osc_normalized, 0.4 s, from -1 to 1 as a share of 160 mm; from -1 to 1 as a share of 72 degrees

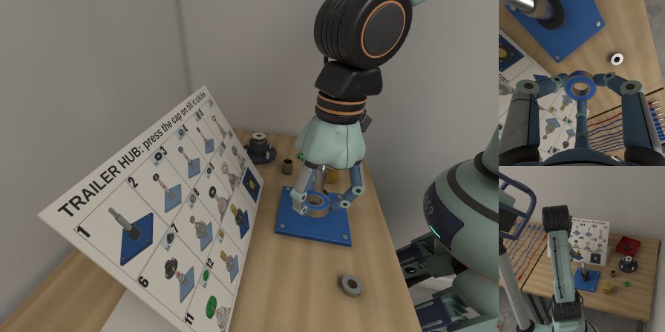R 361 168 148, 1 0 -100, -39 92 0, 43, tips 0 -30 146, 24 14 146, -26 15 146. Base. Camera 412 484 418, 17 -81 -56, -98 -21 1

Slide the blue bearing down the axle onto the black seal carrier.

[-0.071, -0.421, 0.353, 0.000, 0.000, 0.000, 0.61, 0.000, 0.000, 0.000, -0.007, 0.007, 0.000, 0.000, 0.000, 0.000, 0.000, 0.000, 0.000]
